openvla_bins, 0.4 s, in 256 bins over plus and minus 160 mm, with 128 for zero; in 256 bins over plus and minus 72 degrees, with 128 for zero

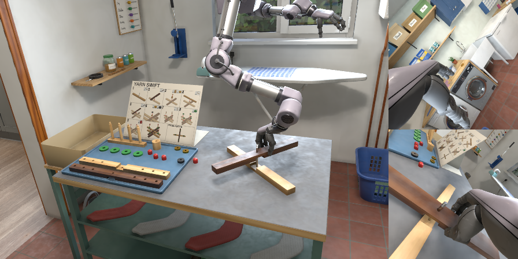R 290 85 1270, 7 91 41, -47 -33 82, 33, tips 15 23 124, 23 71 126, 5 71 125, -13 71 122, -32 66 109. L 720 -514 1645, 47 84 26, -60 9 80, 96, tips 15 12 123, 26 -105 124, 5 -106 125, -16 -106 122, -40 -102 103. Base. Camera 691, -7 -91 -41

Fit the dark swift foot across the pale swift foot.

130 150 138 128 128 128 49 128 128 128 129 129 128 128 128 128 128 128 128 128 128 128 128 128 128 128 128 128 255 128 128 128 128 128 128 128 128 128 128 128 128 128 128 128 128 128 128
